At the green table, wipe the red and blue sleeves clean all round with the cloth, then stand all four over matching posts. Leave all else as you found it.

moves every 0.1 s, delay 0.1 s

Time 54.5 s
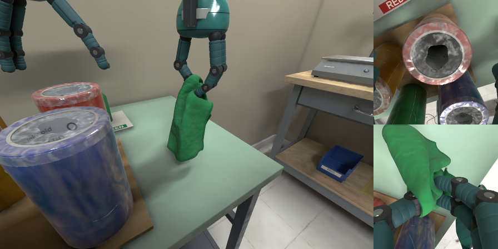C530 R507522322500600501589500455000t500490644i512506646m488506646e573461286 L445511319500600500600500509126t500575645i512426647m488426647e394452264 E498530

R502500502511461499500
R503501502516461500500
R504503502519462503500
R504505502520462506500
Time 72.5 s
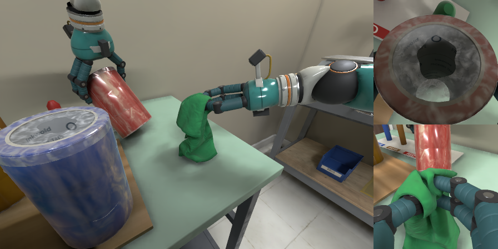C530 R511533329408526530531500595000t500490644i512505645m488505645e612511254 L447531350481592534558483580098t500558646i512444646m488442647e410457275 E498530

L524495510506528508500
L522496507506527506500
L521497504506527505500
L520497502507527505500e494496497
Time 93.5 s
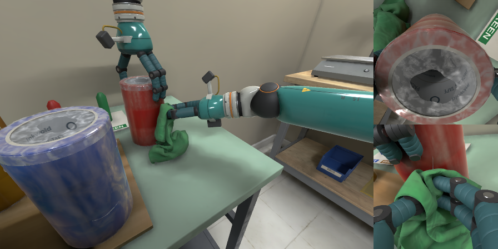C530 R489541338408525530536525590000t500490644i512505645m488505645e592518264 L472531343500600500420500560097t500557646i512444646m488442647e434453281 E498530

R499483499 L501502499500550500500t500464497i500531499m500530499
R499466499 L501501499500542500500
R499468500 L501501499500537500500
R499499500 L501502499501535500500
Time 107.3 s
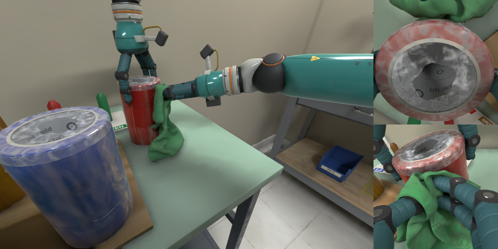C530 R487532339408526530536525590000t500490644i512505645m488505645e594510268 L471531344500600501470501405098t500557646i512442647m488442646e430463282 E498530

R498496500 L503503499499478500500
R497515499 L502503499499470500500
R498505498 L502503499499467499500
R498485499 L502503499499466499500
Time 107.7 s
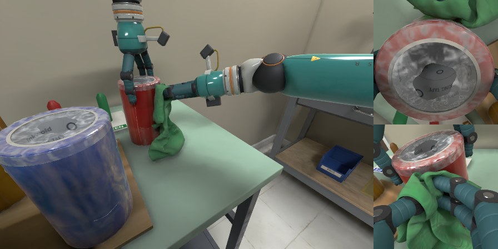C530 R488532339408526530536525590000t500490644i512505645m488505645e594510268 L472531344500600501497501400098t500557646i512442647m488442646e430463282 E498530

R498498500 L502503499499466500500
R498523499 L502503499498465500500
R499530498 L502503499498458499500e503497501
R500526499 L502503498499450500500
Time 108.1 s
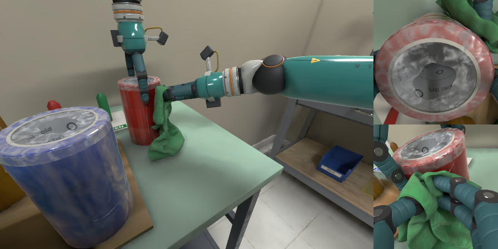C530 R487533338408526530536525590000t500490644i512505645m488505645e594511268 L472531344500600501545501411098t500557646i512442646m488442646e431462282 E498530

R500532500 L501503498499448500500
R500537500 L501503499499447499500
R500508499 L501503499499446499500
R501474500e513479509 L501503499499446499500
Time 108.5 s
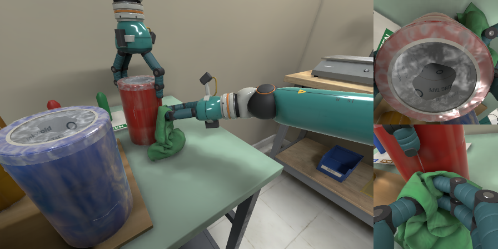C530 R488546338408526530536525590000t500490644i512505645m488505645e589520263 L472531344499600501594501466098t500557646i512442646m488442646e431460282 E498530

R502464501e516472512 L501503499499446499500
R502473500e511479508 L502503499499448499500
R501473500e510481508 L502503499499455498500
R501472501e508481508 L501503500500462499500
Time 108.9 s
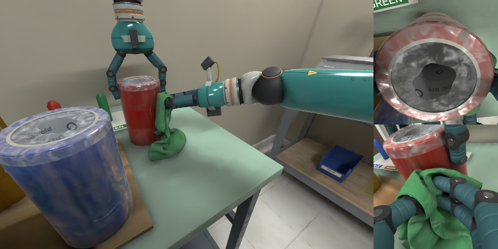C530 R488535338408526530536525590000t500490644i512505645m488505645e595511267 L472531344499600500590501543098t500557646i512442646m488442646e433459282 E498530

R501496501 L501503500500465499500
R501516501 L502503500500465499500
R500506501 L501503500500465499500
R500484502 L501502500500466499500
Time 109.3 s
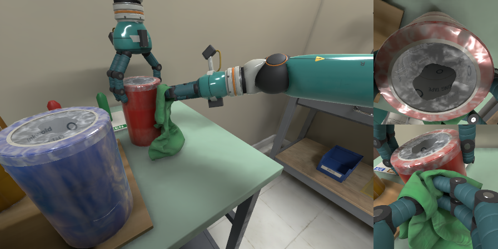C530 R489532338408526530536525590000t500490644i512505645m488505645e596509268 L472531343500600500556501583098t500557646i512442646m488442646e433458282 E498530

R500496501 L500502500500466500500
R500516501 L500503500500465500500
R500506501 L501503501500466500500
R499487501 L500502501500464500500
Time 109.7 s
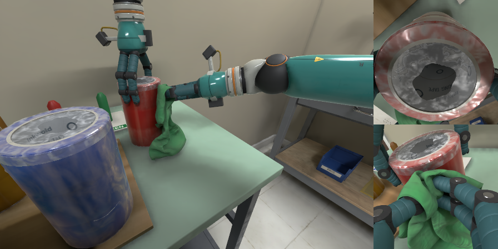C530 R489532339408526530536525590000t500490644i512505645m488505645e595510268 L472531343500600499509501600098t500557646i512442646m488442646e433457282 E498530

R499505502 L500502500500457500500
R498534501 L500503500500451500500
R499531501 L501503500500448500500e503493500
R499514501 L501502500500447500500
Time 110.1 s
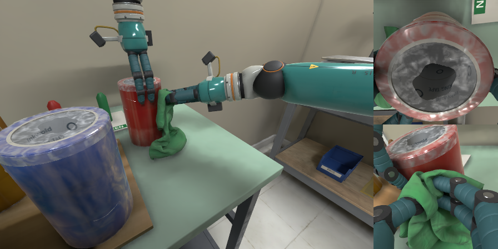C530 R489537339408526530536525590000t500490644i512505645m488505645e593513267 L472531344500600500449500586098t500557646i512442646m488442646e434456281 E498530

R497521501 L501502500500447500500
R497532501 L501502501499447500500
R497508500 L501502501499446500500
R496474500 L501502500500448500500
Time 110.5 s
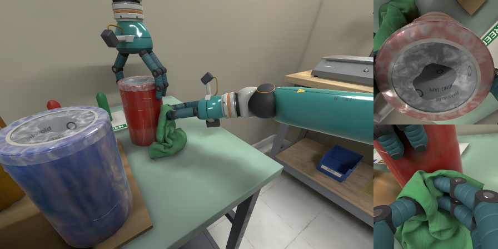C530 R489547339408526530536525590000t500490644i512505645m488505645e589520264 L472531343500600500403500525098t500557645i512443646m488443646e435453281 E498530

R496473501 L501502500500455500500
R496488500 L502502500499463500500
R497490499 L502502500499468500500
R497485499 L502502500500473500500
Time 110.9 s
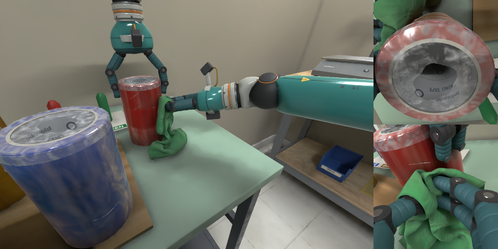C530 R488539340408526530537525590000t500490644i512505645m488505645e592515266 L472531344500600500408500460098t500558645i512443646m488443646e436451281 E498530

R496488499 L502502500500483500500
hold
R497498500
hold
